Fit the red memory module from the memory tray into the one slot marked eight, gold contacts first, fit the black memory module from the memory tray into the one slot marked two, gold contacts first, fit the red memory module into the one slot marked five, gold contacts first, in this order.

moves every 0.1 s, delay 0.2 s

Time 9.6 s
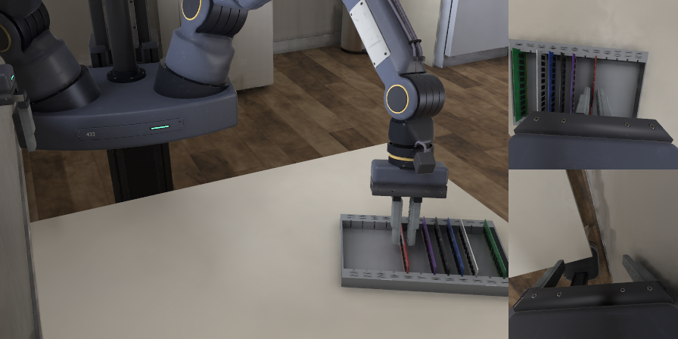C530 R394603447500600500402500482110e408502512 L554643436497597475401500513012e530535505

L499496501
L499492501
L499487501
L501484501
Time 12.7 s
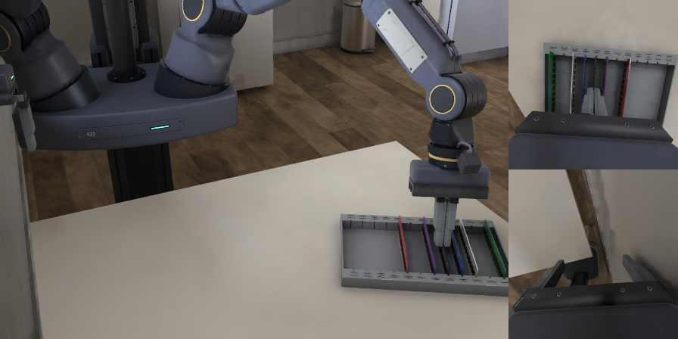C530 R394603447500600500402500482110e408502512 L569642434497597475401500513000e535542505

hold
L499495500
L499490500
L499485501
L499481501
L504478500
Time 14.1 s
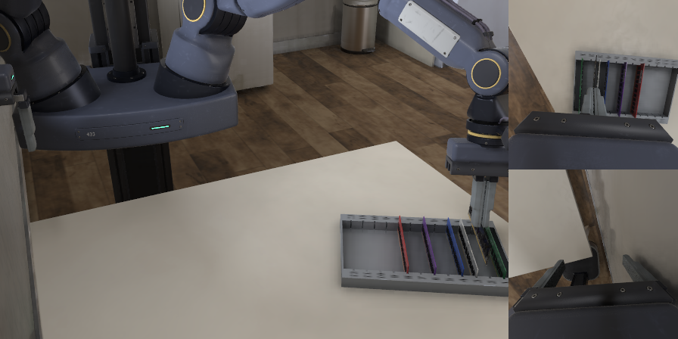C530 R394603447500600500402500482110e408502512 L583634432497597475401500513000e538549504

L500504501
hold
hold
hold
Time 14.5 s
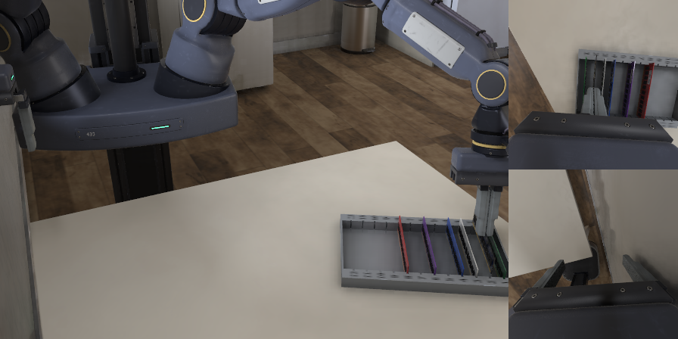C530 R394603447500600500402500482110e408502512 L584637432497597475401500513000e539551504

L498500501
L498502501
L499503500
L499503500
L499503501
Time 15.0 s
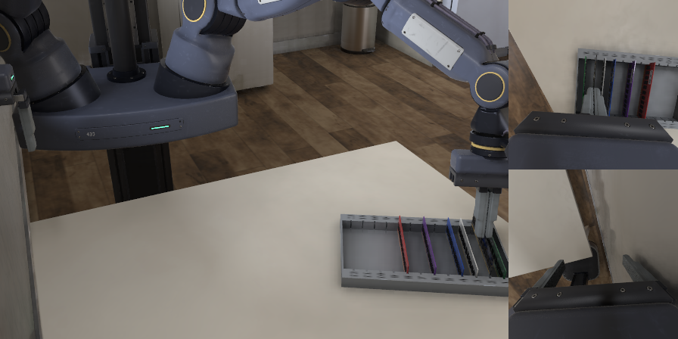C530 R394603447500600500402500482110e408502512 L584638432497597475401500513000e539552504

L499503501
L499505501
L499507501
L499507501
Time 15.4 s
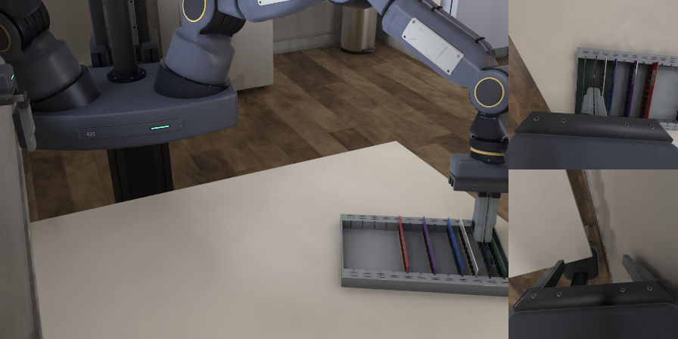C530 R394603447500600500402500482110e408502512 L584640432497597475401500513000e539553503

L499505501
L499502501
hold
hold
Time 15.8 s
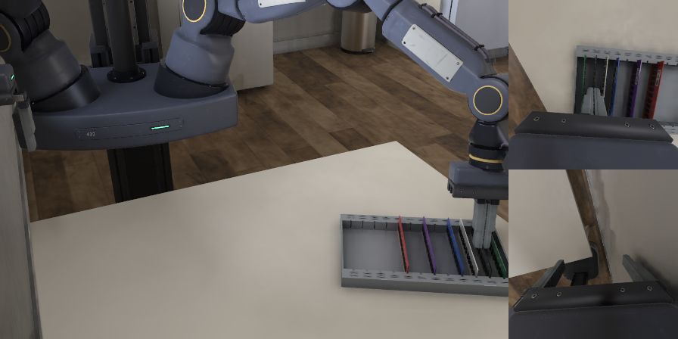C530 R394603447500600500402500482110e408501512 L584642432497597475401500513000e540555503

L499500501499500500512
hold
hold
hold
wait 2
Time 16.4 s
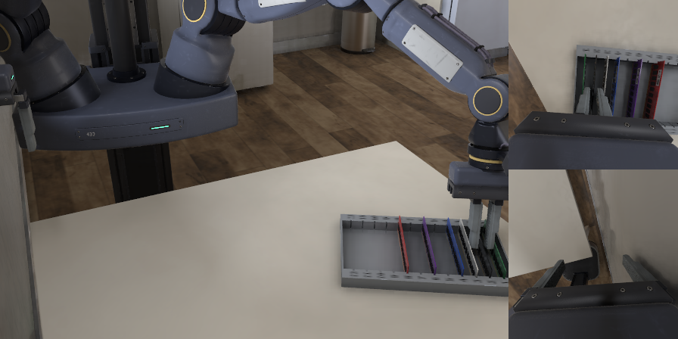C530 R394603447500600500402500482110e408502512 L584643432497597474401500512012e540555503

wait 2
L499496500
L498492500
L498487501
L498484502
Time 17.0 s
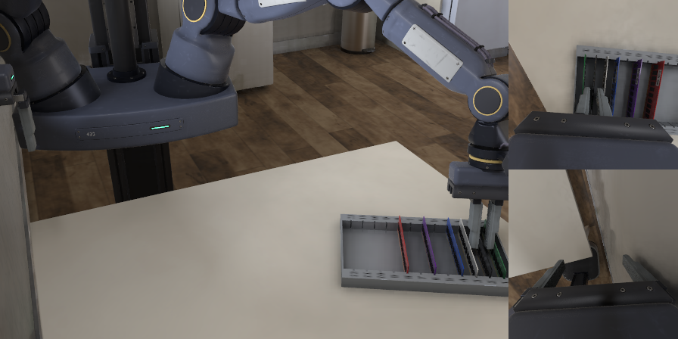C530 R394603447500600500402500482110e408502512 L584642432497596474401500513012e540554504

L492485502
L484488502
L472491503
L463493504
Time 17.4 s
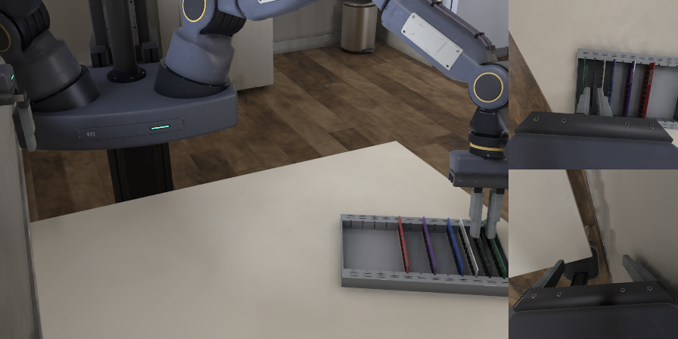C530 R394603447500600500402500482110e408502512 L582637432497596474401500512012e538548505

L457496505
L455498505
L459502505
L466505505
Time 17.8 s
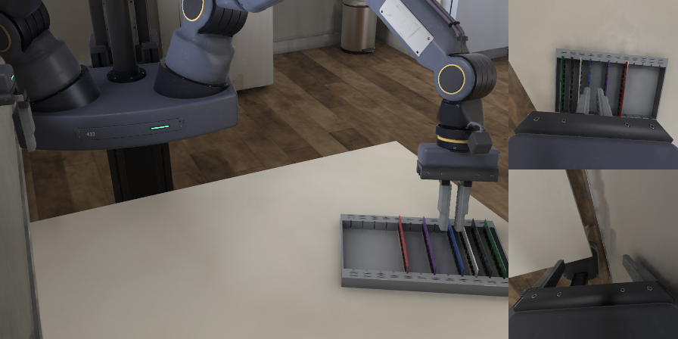C530 R394603447500600500402500482110e408502512 L566635434497596474401500512012e533535507

L477506504
L487505502
L495503501
L498501500
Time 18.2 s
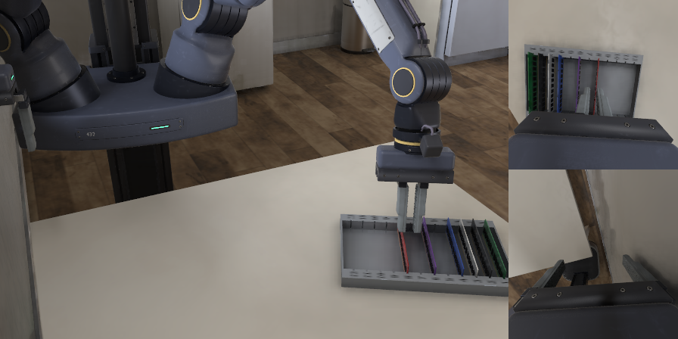C530 R394603447500600500402500482110e408502512 L554637436497596474401500512012e529531507

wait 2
L499499501
hold
L499500501
L500503501
L500507501501500500500
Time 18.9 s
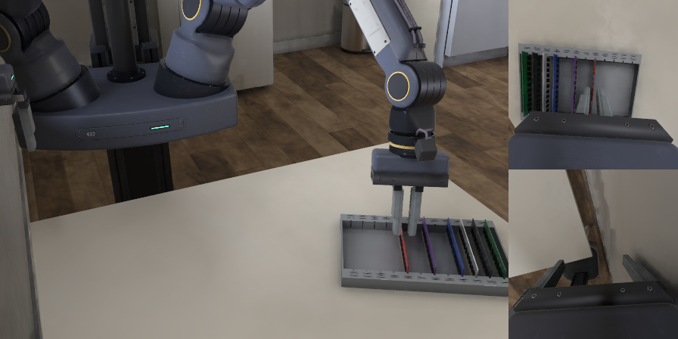C530 R394603447500600500402500482110e408502512 L554638436497596474401500513012e530532507

L499508500
L499507500
L499505501
L499503501
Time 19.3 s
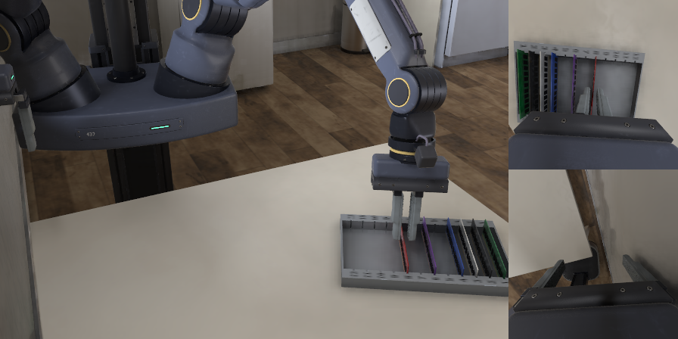C530 R394603447500600500402500482110e408502512 L554641435497597475401500513012e530534505

hold
hold
L499499501500500500488
hold
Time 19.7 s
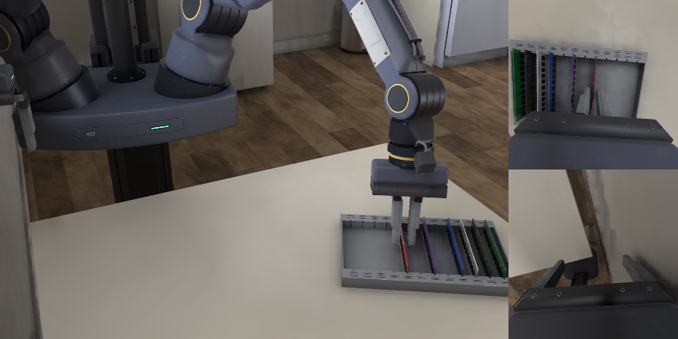C530 R394603447500600500402500482110e408502512 L554642435497597475401500513012e530535505

hold
hold
hold
hold
L499495501
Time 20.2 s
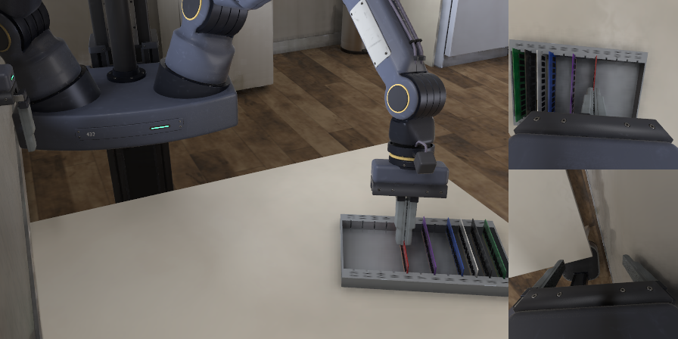C530 R394603447500600500402500482110e408502512 L554642435497597475401500513000e530535505

L499490501
L499485501
L500481500
L505478500
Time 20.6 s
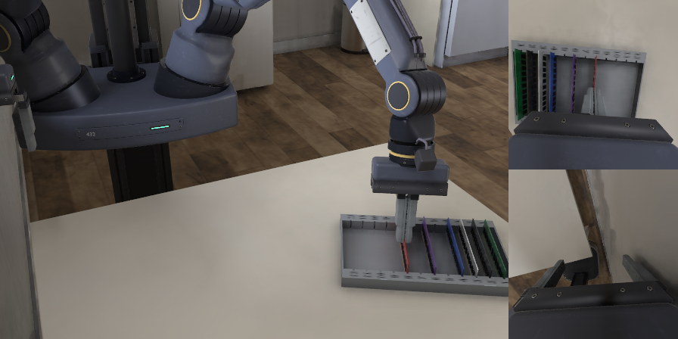C530 R394603447500600500402500482110e408502512 L554640436497597475401500512000e530533506

L511477499
L518483499
L523491498
L525501498
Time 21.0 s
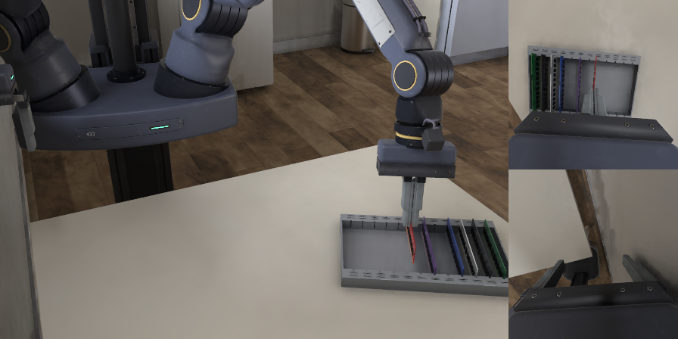C530 R394603447500600500402500482110e408502512 L557631435497597475401500513000e530531508

L523508498
L516513499
L508512500
L502508500
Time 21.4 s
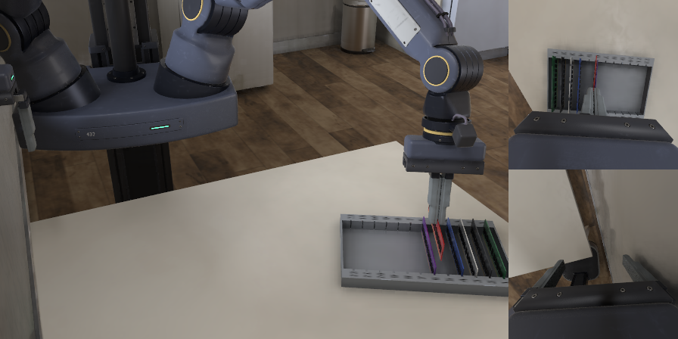C530 R394603447500600500402500482110e408502512 L567633434496597475401499513000e534538507

L500504500
L499501500
hold
hold
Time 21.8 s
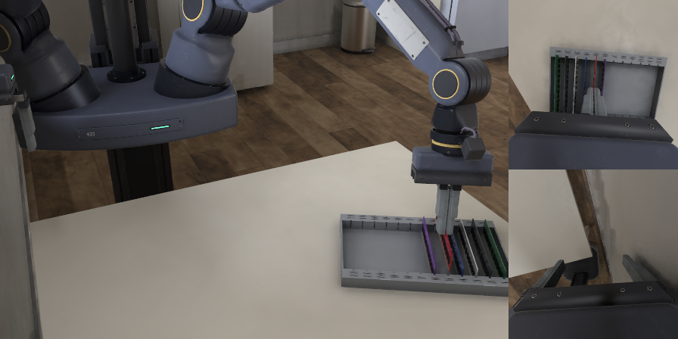C530 R394603447500600500402500482110e408502512 L569637434496597475401500513000e535540506

L498500501
L498502501499500499500
L499503501
L499502501
L499503501
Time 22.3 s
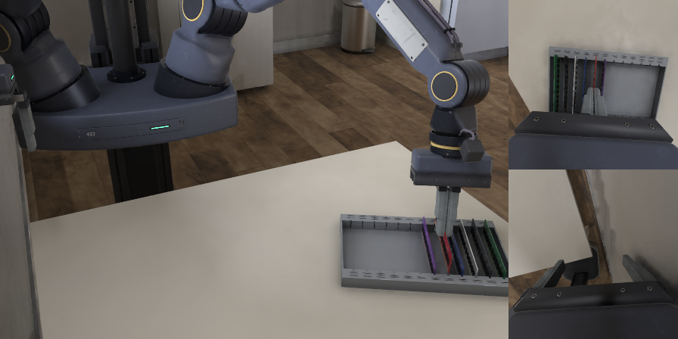C530 R394603447500600500402500482110e408502512 L569638434497597474401500513000e535540506

L499504501
L499506501
L499507500
L499507500
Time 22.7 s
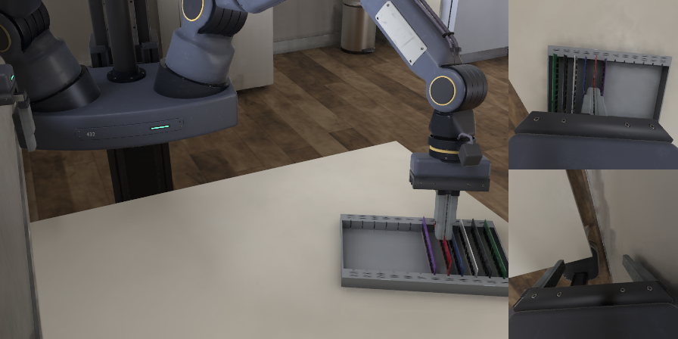C530 R394603447500600500402500482110e408502512 L569640434497597474401501513000e535541506

L499505501
L499502501
hold
hold
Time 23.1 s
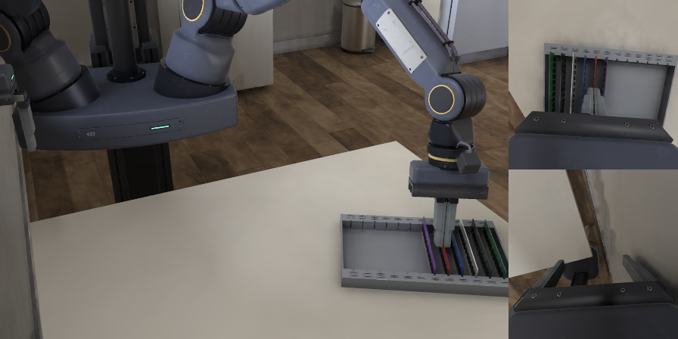C530 R394603447500600500402500482110e408502512 L569642433497597474401501513000e535542505

L499501501500500500512
hold
hold
hold
hold
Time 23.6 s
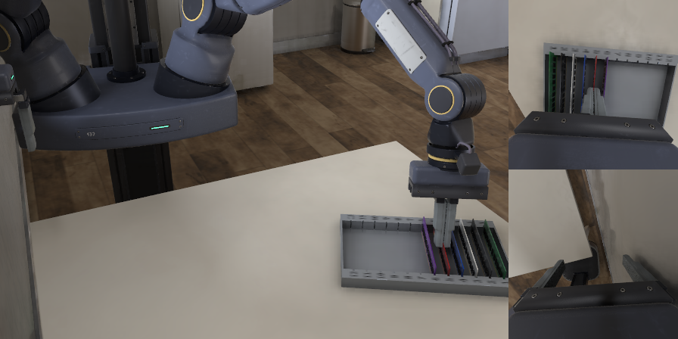C530 R394603447500600500402500482110e408502512 L569643434497597474401501513012e535543505

hold
L499496501
L499493501
L499488501
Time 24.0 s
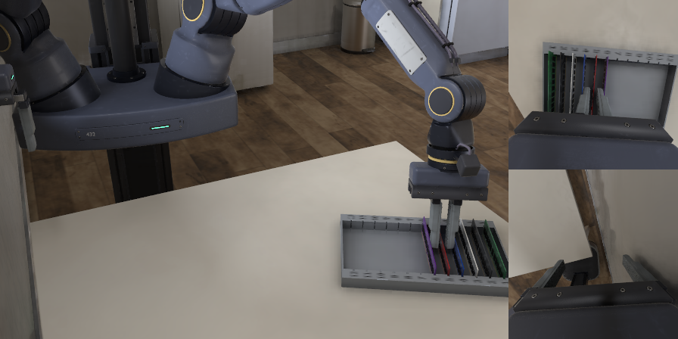C530 R394603447500600500402500482110e408502512 L569643434497597474401501513012e535543505

L499482500
L498475501500500500540
L496469504500500500540
L494463507500500500540
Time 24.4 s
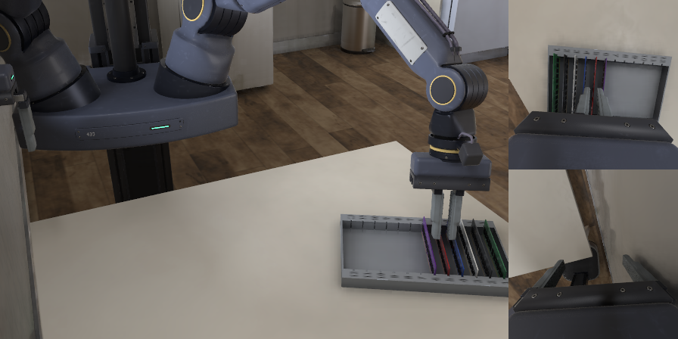C530 R394603447500600500402500482110e408502512 L569636434497597474401500512012e534539506

L491460511500500500540
L488460514500500500540
L485463517500500500540
L486469517500500500540
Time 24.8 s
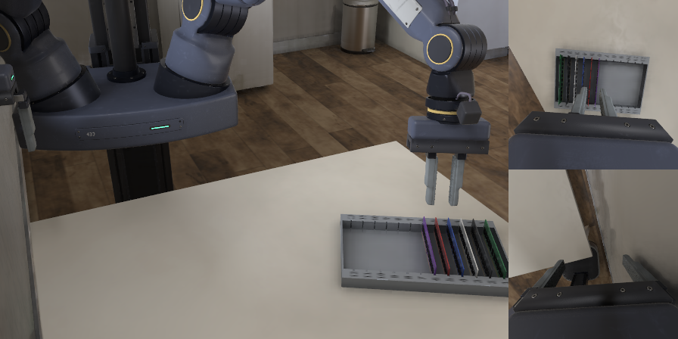C530 R394603447500600500402500482110e408502512 L566620438497597474401501512038e531527513

L489478514501500500540
L492486509501500501540
L496494504500500501540
L498499502500500500540
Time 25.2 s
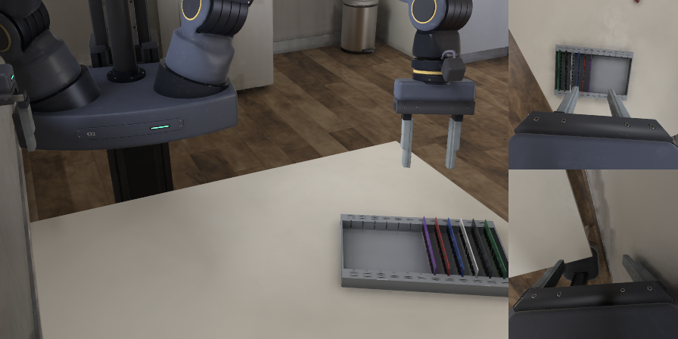C530 R394603447500600500402500482110e408502512 L561610443497597474401501512069e527519519

L499500501500500500527
hold
hold
hold
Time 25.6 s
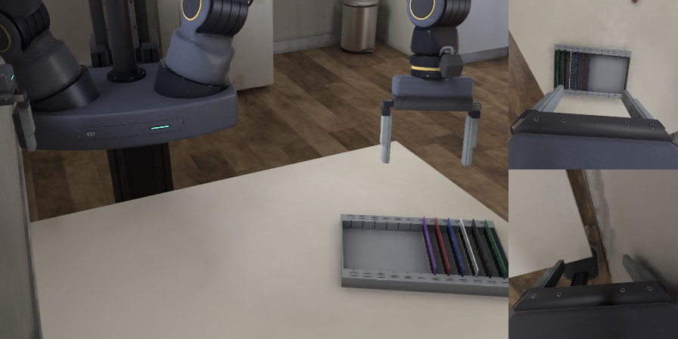C530 R394603447500600500402500482110e408502512 L561610444497597474401500512110e527519520

hold
hold
hold
hold
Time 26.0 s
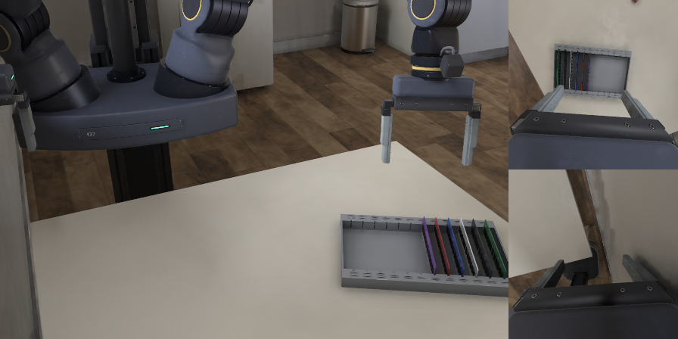C530 R394603447500600500402500482110e408502512 L561610443497597474401500512110e527519520

hold
hold
hold
hold
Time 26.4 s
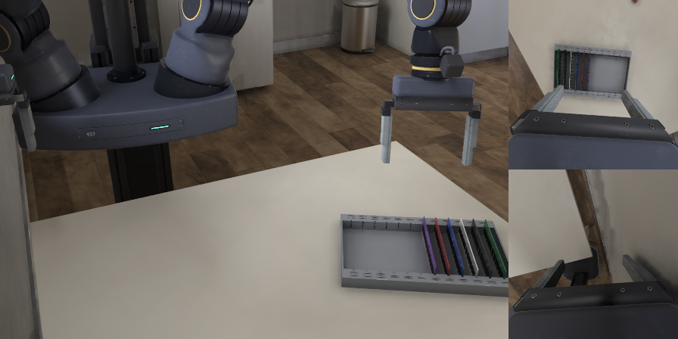C530 R394603447500600500402500482110e408502512 L561610443497597474401500512110e527519520

done
